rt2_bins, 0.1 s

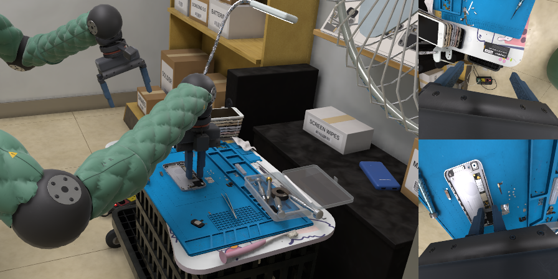R 772 41 22, 1 -6 -100, 96 28 0, 18. L 609 268 139, 29 1 -96, -90 -33 -28, 101. Base. Camera 645 -1005 618, 14 89 -43, 99 -12 6

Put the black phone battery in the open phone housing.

0 128 128 129 128 128 128 193 129 127 126 128 130 128 21 128 128 128
